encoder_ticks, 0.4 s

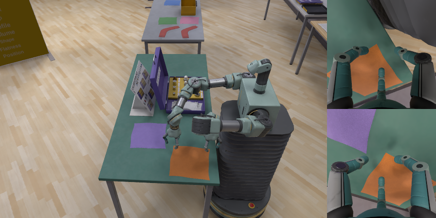R joints 92 -6 -107 66 -109 87 50, 537 100 56, 5 2 -100, -100 8 -5, 68, tips 0 -42 146, 36 21 147, -36 21 147. L joints 110 21 -129 141 -118 67 -87, 286 119 57, -5 4 -100, -100 8 5, 68, tips 0 42 147, 36 -21 146, -36 -21 146. Torso joints 331. Base. Camera 475 1233 1354, 8 -75 -66, -100 -7 -4
3098,1979,829,2796,811,3035,2622,68,0,-42,146,36,21,147,-36,21,147,3294,2281,583,3656,708,2807,1061,68,0,42,147,36,-21,146,-36,-21,146,331,0,0,2048

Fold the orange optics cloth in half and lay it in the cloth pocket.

3064,1978,821,2786,797,3007,2632,68,0,-42,146,36,21,147,-37,21,147,3248,2272,556,3635,648,2803,1081,68,0,42,146,36,-21,146,-36,-21,146,331,0,0,2048
